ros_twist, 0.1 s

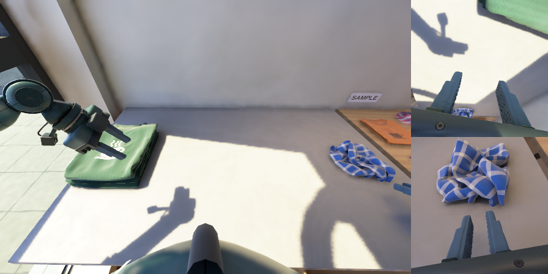R 397 -666 864, 81 1 -59, 5 -100 5, 20. L 432 236 1021, 18 -49 -85, 98 10 15, 50. Base. Head 0 41. Camera 113 0 1340, 75 0 -66, 0 -100 0

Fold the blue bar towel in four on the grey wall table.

right_twist: {linear: {x: 0.004, y: -0.080, z: -0.032}, angular: {x: 0.15, y: -0.10, z: -0.15}}
right_gripper: {position: 0.020}
left_twist: {linear: {x: 0.000, y: 0.000, z: 0.000}, angular: {x: 0.00, y: 0.00, z: 0.00}}
left_gripper: {position: 0.050}
cmd_vel: {linear: {x: 0.000, y: 0.000}, angular: {z: 0.00}}
head: {pan: 0.00, tilt: 0.00}
